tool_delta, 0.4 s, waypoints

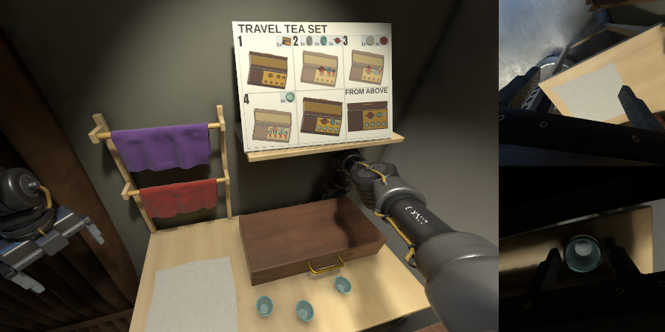R 387 653 631, -4 99 15, 97 0 23, 62. L -406 420 219, 0 100 0, 45 0 89, 110. Base. Head -14 35. Camera 682, 0 58 81, 100 0 0

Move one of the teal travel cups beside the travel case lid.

R500500500500500500494 L500500500500500500500
